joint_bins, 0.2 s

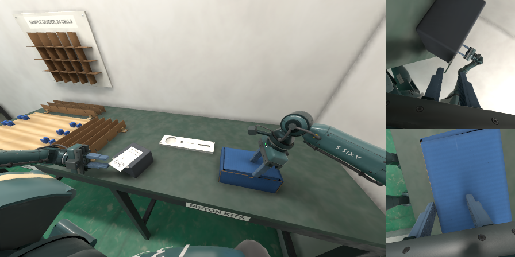R joints 78 30 -78 92 -91 85 -40, 483 -68 101, -3 26 -97, 99 17 1, 55. L joints 78 93 -125 68 7 94 -28, 298 488 86, 35 -92 -15, 31 -4 95, 26. Torso joints 401. Base. Head 22 36. Camera 110 32 496, 76 30 -58, 37 -93 0

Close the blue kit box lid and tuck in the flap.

126 126 127 125 129 128 127 126 126 128 130 135 128 122 127 61 129 128 128 128 128 128
